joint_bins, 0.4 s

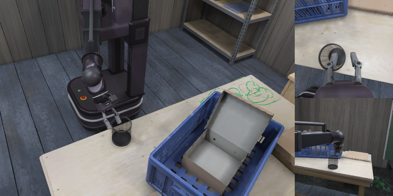R joints -68 168 168 25 -58 139, 325 880 122, -14 62 -77, 98 22 0, 33. Torso joints 523. Camera 576 1440 821, -43 -61 -67, -85 51 8

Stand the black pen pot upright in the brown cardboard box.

128 128 128 128 128 128 120 105
